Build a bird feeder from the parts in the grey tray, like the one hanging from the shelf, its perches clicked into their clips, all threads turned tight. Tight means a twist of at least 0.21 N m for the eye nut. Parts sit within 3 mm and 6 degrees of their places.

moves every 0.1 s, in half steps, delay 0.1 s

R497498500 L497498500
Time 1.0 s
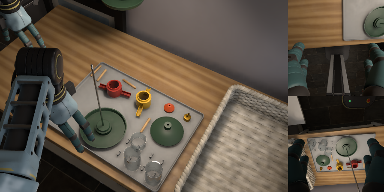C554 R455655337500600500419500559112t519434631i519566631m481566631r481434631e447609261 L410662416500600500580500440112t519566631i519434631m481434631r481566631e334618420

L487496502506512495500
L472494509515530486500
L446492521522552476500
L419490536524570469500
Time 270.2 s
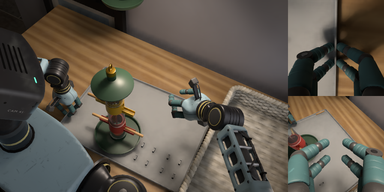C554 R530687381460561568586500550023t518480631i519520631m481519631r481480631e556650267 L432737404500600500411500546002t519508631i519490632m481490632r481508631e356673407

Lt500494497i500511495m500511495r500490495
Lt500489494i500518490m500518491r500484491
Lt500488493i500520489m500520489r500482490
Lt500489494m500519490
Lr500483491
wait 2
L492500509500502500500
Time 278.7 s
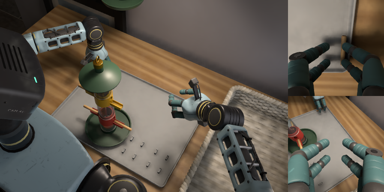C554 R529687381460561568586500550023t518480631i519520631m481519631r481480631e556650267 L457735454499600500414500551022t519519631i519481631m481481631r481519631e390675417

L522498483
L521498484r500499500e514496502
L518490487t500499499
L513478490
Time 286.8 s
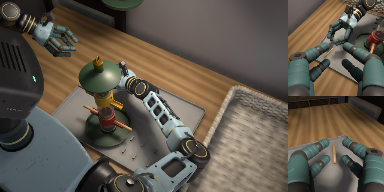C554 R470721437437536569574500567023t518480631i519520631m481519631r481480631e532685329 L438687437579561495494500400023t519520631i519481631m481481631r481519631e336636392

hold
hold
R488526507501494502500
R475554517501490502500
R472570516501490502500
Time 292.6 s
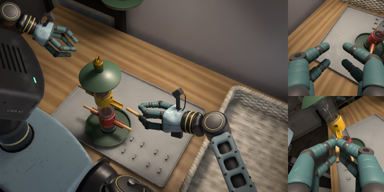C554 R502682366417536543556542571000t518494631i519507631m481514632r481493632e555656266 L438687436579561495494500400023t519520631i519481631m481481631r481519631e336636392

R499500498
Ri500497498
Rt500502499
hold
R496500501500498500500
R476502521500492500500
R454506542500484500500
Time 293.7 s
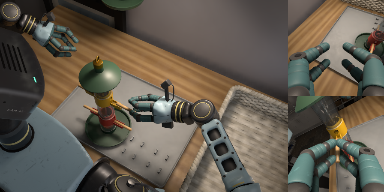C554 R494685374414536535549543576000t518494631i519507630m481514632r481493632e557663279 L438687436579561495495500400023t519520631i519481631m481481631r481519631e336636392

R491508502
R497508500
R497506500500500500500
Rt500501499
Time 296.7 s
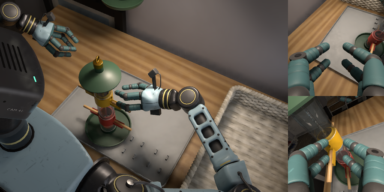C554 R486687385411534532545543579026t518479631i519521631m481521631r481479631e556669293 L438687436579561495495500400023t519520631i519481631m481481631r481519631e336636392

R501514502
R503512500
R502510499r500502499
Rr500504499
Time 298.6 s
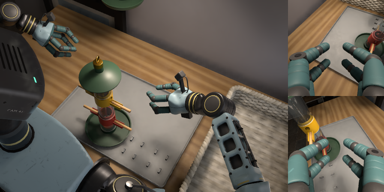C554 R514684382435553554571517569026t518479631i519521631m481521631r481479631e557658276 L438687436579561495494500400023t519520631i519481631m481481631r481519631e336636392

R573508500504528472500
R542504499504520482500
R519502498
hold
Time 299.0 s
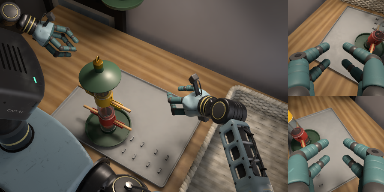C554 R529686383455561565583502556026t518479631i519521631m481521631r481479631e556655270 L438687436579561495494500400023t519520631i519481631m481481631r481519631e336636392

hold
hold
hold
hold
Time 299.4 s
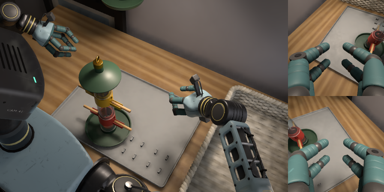C554 R530686383457561566584500554026t518479631i519521631m481521631r481479631e556654269 L438687436579561495494500400023t519520631i519481631m481481631r481519631e336636392

hold
hold
hold
hold
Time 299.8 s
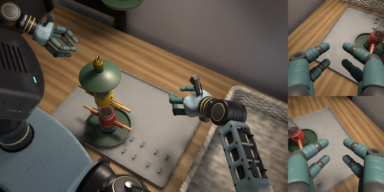C554 R530686383457561566584500554026t518479631i519521631m481521631r481479631e556654269 L438687436579561495494500400023t519520631i519481631m481481631r481519631e336636392

done
